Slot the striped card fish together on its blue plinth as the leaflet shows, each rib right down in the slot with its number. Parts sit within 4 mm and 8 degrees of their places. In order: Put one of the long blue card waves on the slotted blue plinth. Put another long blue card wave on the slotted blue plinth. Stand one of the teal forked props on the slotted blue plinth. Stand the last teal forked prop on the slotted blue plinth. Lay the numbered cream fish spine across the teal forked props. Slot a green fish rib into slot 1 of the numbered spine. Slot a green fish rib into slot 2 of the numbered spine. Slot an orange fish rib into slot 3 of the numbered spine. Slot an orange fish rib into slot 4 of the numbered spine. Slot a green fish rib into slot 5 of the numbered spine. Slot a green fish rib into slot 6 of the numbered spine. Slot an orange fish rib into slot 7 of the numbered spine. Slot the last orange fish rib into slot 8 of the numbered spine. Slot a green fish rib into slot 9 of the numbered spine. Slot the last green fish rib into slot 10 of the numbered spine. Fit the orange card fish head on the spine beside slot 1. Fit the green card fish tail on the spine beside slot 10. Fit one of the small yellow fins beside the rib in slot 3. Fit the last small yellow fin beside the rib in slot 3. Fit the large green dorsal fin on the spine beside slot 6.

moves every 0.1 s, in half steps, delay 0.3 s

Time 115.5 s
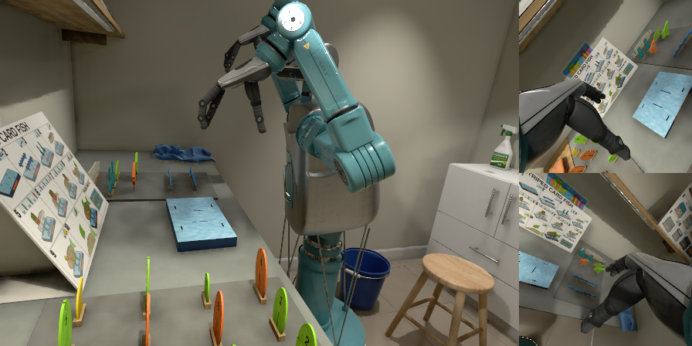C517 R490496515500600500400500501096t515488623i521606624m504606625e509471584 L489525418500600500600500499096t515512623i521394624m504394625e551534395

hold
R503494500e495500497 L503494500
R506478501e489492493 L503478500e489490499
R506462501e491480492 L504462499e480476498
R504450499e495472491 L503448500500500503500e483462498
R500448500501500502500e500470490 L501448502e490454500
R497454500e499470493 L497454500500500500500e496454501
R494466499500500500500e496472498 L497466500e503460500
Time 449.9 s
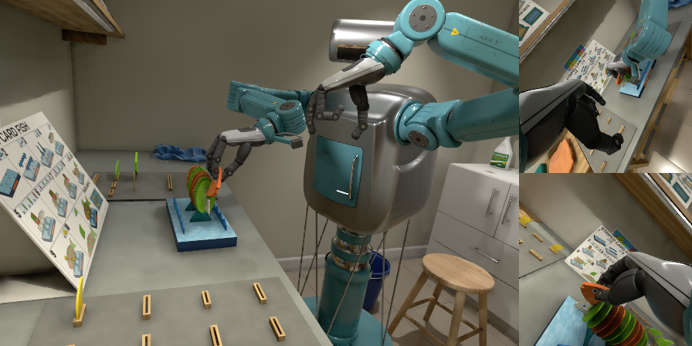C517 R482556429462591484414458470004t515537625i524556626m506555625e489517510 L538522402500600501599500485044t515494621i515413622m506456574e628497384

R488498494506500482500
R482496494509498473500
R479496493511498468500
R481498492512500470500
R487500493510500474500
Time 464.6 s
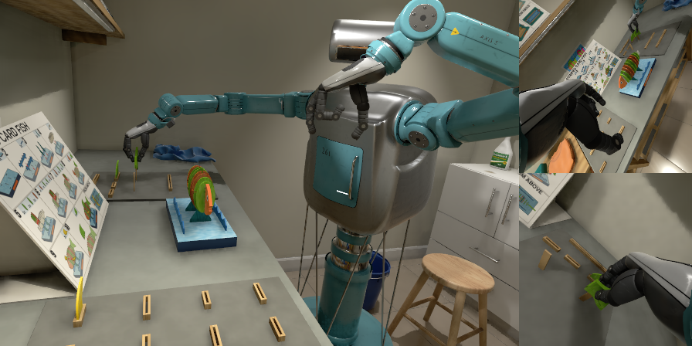C517 R399577531494600499404494472004t515537625i524556626m507556626e479527587 L538522402500600500599500485044t515494621i515413622m506456574e628497384

R519428485
R531418478498500504500
R542416469498498507500
R553428461497498510500e503474508
R561446454497498510500
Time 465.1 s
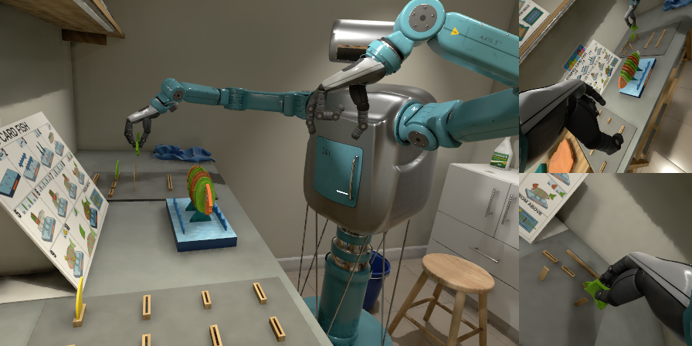C517 R402561528493600497404492472004t515537625i524556626m507556626e480522589 L538522402500600500599500485044t515494621i515413622m506456574e628497384

R572470446497498510500
R581490438496498511500
R586500434494498512500
R587500433494498512500
R587500433496496511500e487500474
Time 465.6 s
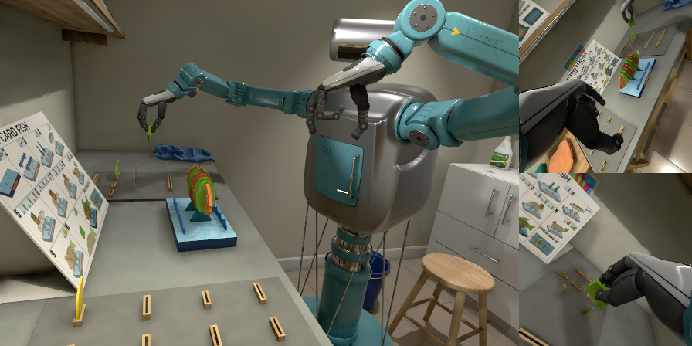C517 R419548515483598495406482470004t515537625i524556626m507556626e480519590 L538522402500600501599500485044t515494621i515413622m506456574e628497384

R586500434497496512500e484496464
R586500434497498512500e481500451
R587500433494498512500e481502441
R587504436494498512500t499505498e481506434
R580508439497498512500e481508428
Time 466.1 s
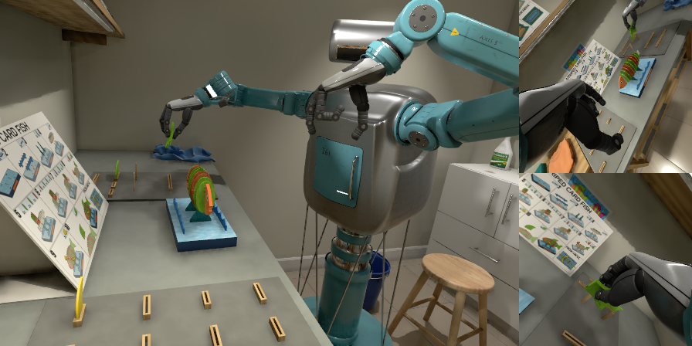C517 R439548499472596491409471469004t515537625i524556626m507556626e478520585 L538522402500600501599500485044t515494621i515413622m506456574e628498384

R564522449497498510500e486514434
R547534463498498507500
R526544482
R511544494
R502534499
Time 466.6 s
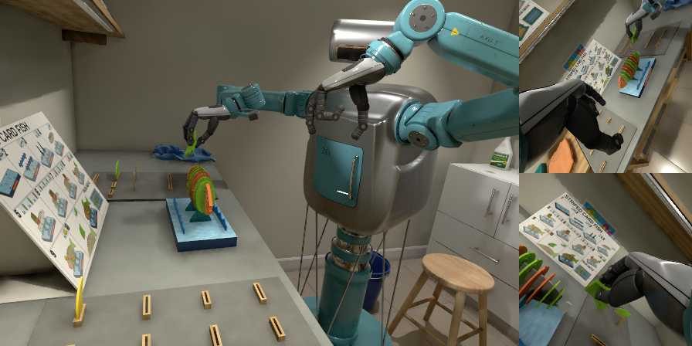C517 R458551483462592486414460469004t515537624i524556626m507556626e474521568 L538522402500600501599500485044t515494621i515413622m506456574e628497384

R500522500
hold
hold
hold
hold
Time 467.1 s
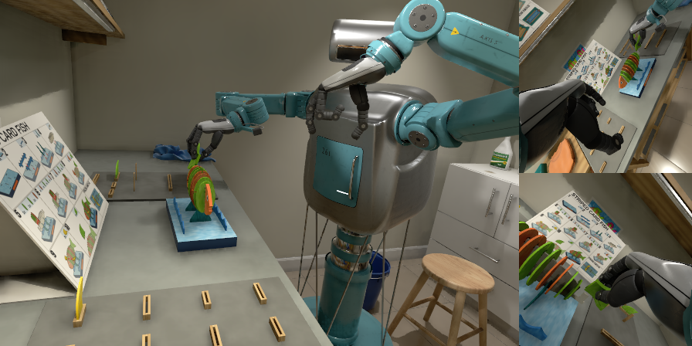C517 R461560482462591486414459469004t515537624i524556626m507556626e473527565 L538522402500600500599500485044t515494621i515413622m506456574e628497384

hold
R500504497500500503500
R501508494
R502510493501500504500
R501510494
R499510496
R498506497
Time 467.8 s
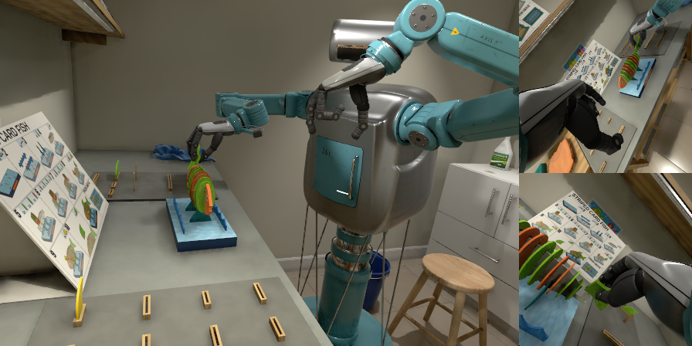C517 R461561481460591486415458469004t515537624i524556626m507556626e473528564 L538522402500600500599500485044t515494621i515413622m506456574e628497384

R496502498
R493500498502500496500
R490500497506500485500
R489498496510500474500e499480498
R488498494511500468500e498476497
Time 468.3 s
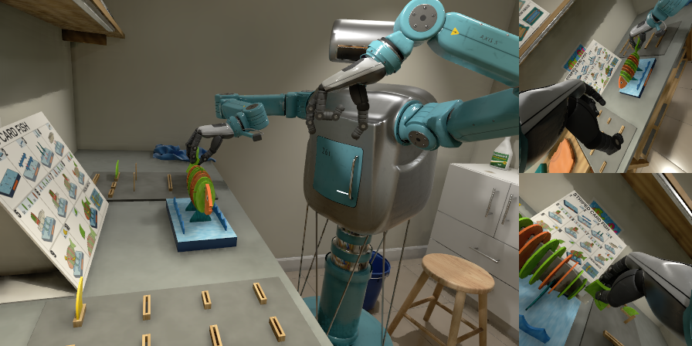C517 R460562480460591487415458469004t515537624i524556626m507556626e473529563 L538522402500600500599500485044t515494621i515413622m506456574e628497384

R488498494511500468500
R489500496510500471500
R493498498508498478500
R497500500504500486500t501505499
hold
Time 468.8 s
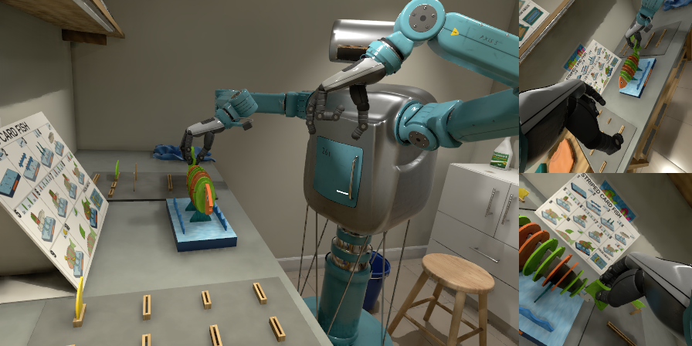C517 R458562479485599496407484466004t515537624i524556626m507556626e473524562 L538522402500600500599500485044t515494621i515413622m506456574e628497384

R500500500500500500500
hold
R500500500
hold
hold
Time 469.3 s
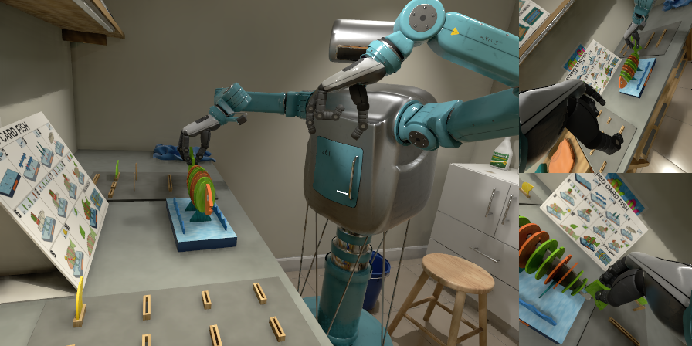C517 R458562479491600498407490466004t515537625i524556626m507556626e473524561 L538522402500600500599500485044t515494621i515413622m506456574e628497384

R499508498502498499500
R499514498
R499520498502498499500
R499520498502498499500
R499516498
R500510500
hold
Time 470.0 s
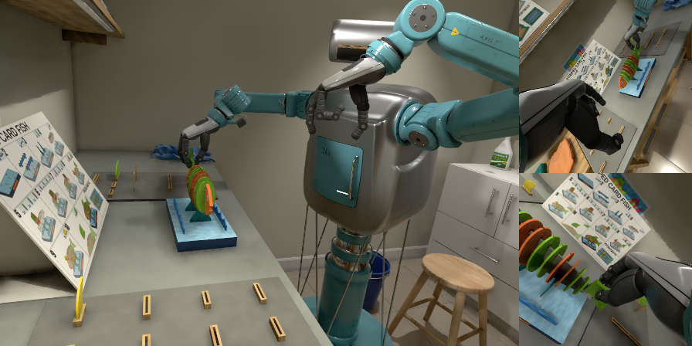C517 R457566479491600499407492464004t515537625i524556626m507556626e473526561 L538522402500600500599500485044t515494621i515413622m506456574e628497384

hold
hold
hold
hold
R500506500
R499510498500502500500
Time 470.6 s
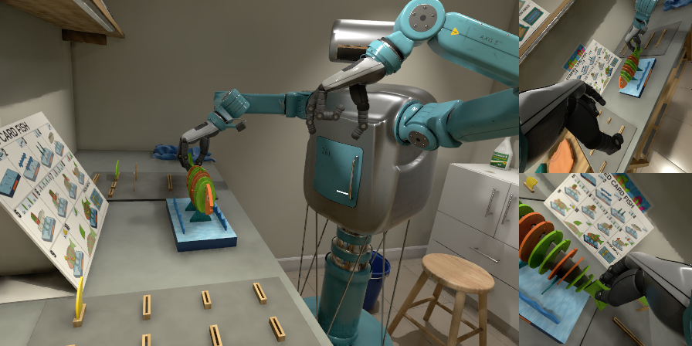C517 R457567479492600499407492464004t515537625i524556626m507556626e473526561 L538522402500600500599500485044t515494621i515413622m506456574e628497384

R499512498
R500508500
hold
hold
hold
Rt500502499i500499499m500499499
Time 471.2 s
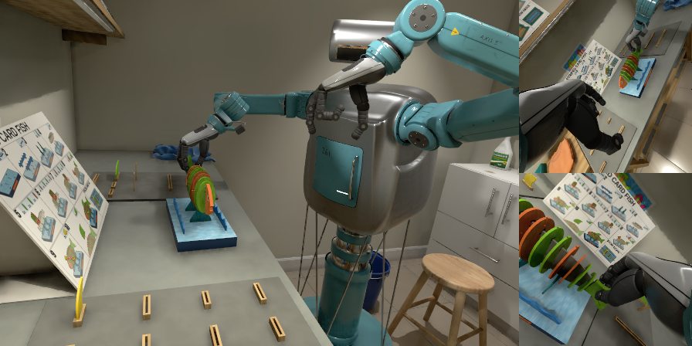C517 R457569479492600499407492465004t515537625i524556626m507556626e473527561 L538522402500600500599500485044t515494621i515413622m506456574e628497384

Rt501500500i500499500m500499500
Rt500499500i500501500m500501500
Rt500499500i500502500m500502500
Rt500498500i500503500m500503500
Rt500497500i500504500m500503500
Rt500496500i500505500m500505500
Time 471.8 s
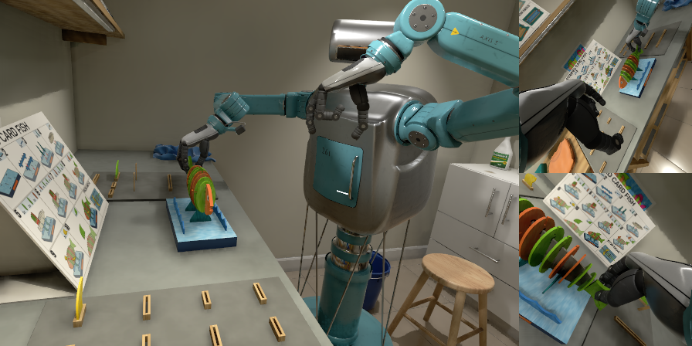C517 R457569479492600499407492465006t515536625i524556626m507557626e473527561 L538522402500600500599500485044t515494621i515413622m506456574e628497384

hold
Rm499502500
hold
hold
R500496500
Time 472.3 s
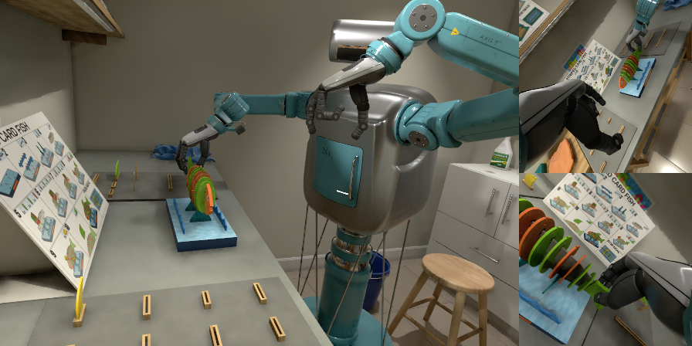C517 R457569479492600499407492465016t515531625i524563626m507562626e473527561 L538522402500600500599500485044t515494621i515413622m506456574e628497384

R503494500
R503492500
R500494500
hold
hold
hold
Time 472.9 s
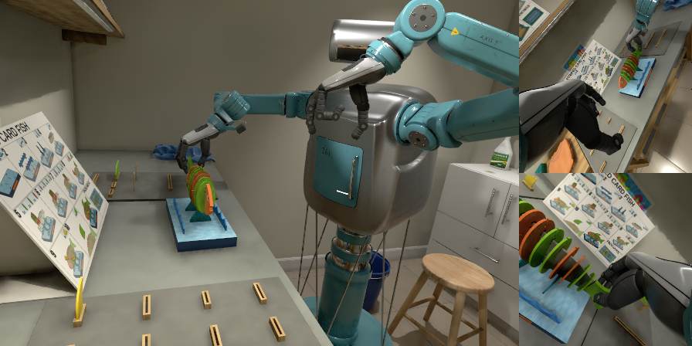C517 R458568479492600499407492465017t515531625i524563626m506562626e473527561 L538522402500600500599500485044t515494621i515413622m506456574e628497384

R500494500t500497500i500503500m500503500
R503486500
R503470500i500502500
R503456500
R500442497500502500500e499466493
R495440494499504496500e500464487
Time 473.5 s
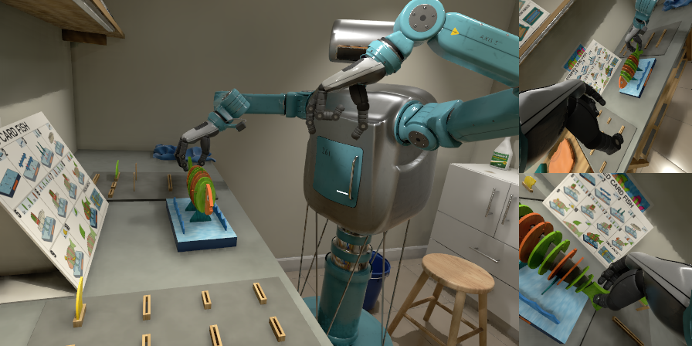C517 R458566479492600499407492465021t515529625i524565626m506565626e473525561 L538522402500600500599500485044t515494621i515413622m506456574e628497384

R485450484496508488500e499474483
R471468477495512481500
R462484469494516477500
R457494465493518475500
R456500464493520475500
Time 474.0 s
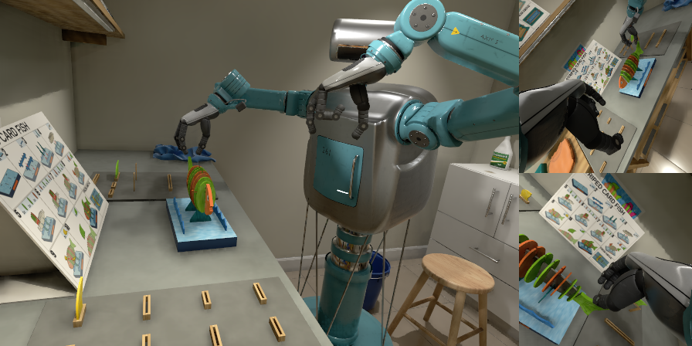C517 R456553477497600497405496469022t515528625i524565626m506565626e473519557 L538522402500600500599500485044t515494621i515413622m506456574e628497384

R453506463492520473500
R457514465493518475500
R461522470493516478500
R471522477493512485500
R482520487495508491500
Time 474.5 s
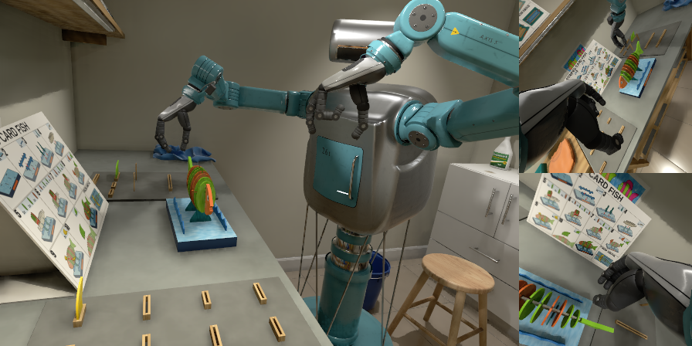C517 R445552467520597490403518485022t515528625i524565626m506565626e474519545 L538522402500600500599500485044t515494621i515413622m506456574e628497384

R492512493
hold
hold
hold
B503502502
